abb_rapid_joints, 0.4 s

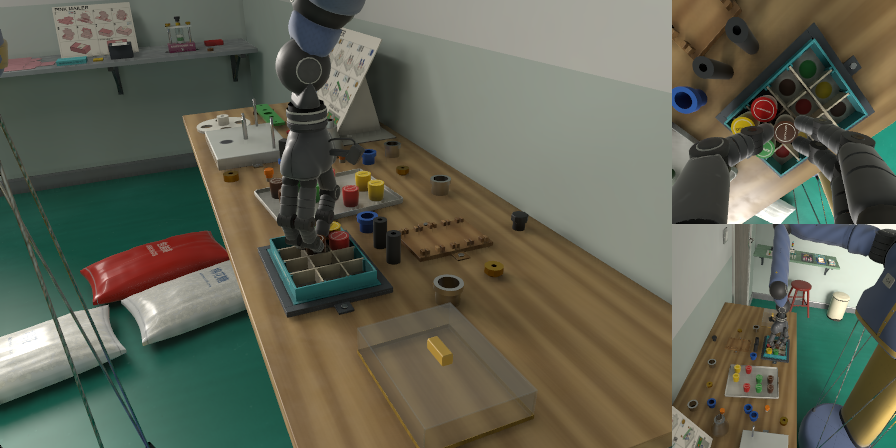R joints 88 51 -125 125 -59 -22 -49, 506 -286 60, 0 0 -100, -88 -47 0, 25, tips 0 -25 176, 15 23 178, -15 23 178. Torso joints 883. Camera 92 -931 460, 52 73 -45, 80 -60 -4
MoveAbsJ [87.7,50.8,-125.5,125.5,-59.1,-22.2,-49.0], vmax, fine, tool0;
g_MoveTo 24.9;
Set_thumb [0.0,-24.6,176.3];
Set_index [15.2,22.8,177.7];
Set_middle [-15.2,22.8,177.9];
Set_torso [883.3];

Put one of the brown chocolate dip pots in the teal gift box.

MoveAbsJ [88.0,50.7,-125.8,125.5,-58.9,-22.2,-48.9], vmax, fine, tool0;
g_MoveTo 29.4;
Set_thumb [0.0,-27.0,176.6];
Set_index [15.2,24.8,177.8];
Set_middle [-15.2,24.8,177.9];
Set_torso [882.1];
